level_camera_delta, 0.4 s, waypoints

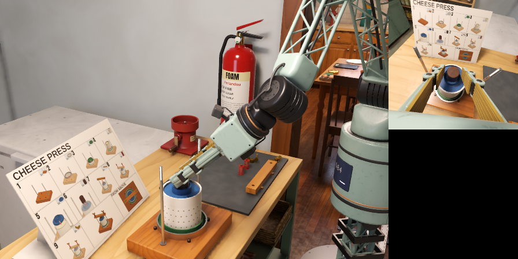R -24 497 915, -66 70 27, 37 0 93, 54. Base. Camera 1582, 0 38 93, 100 -1 0

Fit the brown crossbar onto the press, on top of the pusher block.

R571440503482534494500 B500500500
